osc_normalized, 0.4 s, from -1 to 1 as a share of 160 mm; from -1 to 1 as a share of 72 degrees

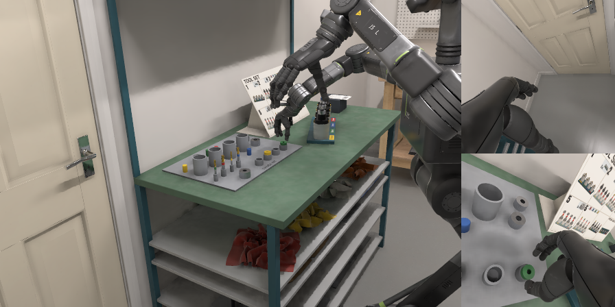R 453 -457 71, 0 0 -100, 50 -87 0, 44, tips 15 18 125, 24 76 126, 7 77 125, -10 41 66, -21 39 59. L 406 292 422, 0 0 -100, -97 -25 0, 96, tips 15 12 123, 21 -106 124, 4 -106 125, -13 -107 122, -28 -104 102. Base. Camera 437 1245 668, 13 -92 -37, -99 -12 -5

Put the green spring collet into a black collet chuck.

[-0.003, 0.009, -0.062, 0.000, 0.000, 0.000, 0.05, 0.000, 0.000, 0.000, 0.000, 0.000, 0.000, 0.000, 0.000, 0.000, 0.000, 0.000, 0.000, 0.000, 0.000, 0.000, 0.000, 0.000, 0.000, 0.000, 0.000, 0.000, -1.00, 0.000, 0.000, 0.000, 0.000, 0.000, 0.000, 0.000, 0.000, 0.000, 0.000, 0.000, 0.000, 0.000, 0.000, 0.000, 0.000, 0.000, 0.000]
